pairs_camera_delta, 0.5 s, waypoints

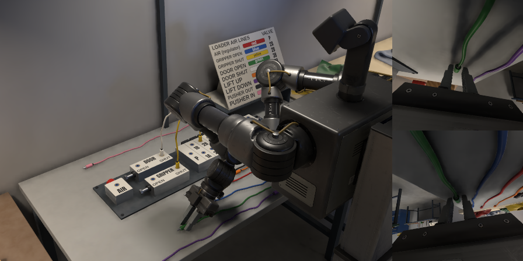R 421 156 1619, 60 40 69, -53 -44 72, 21. L -34 309 1370, -55 83 10, 54 45 -71, 21. Base. Camera 1002, 0 -85 -53

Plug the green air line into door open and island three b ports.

R: position x=+0 y=+4 z=+2 rotation rx=-0.1 ry=+0.3 rz=+0.5 grip=-21 | L: position x=+1 y=+3 z=+3 rotation rx=+0.1 ry=+0.1 rz=+0.0 grip=-21 | base forward=+0 left=+0 turn_left=+0.0
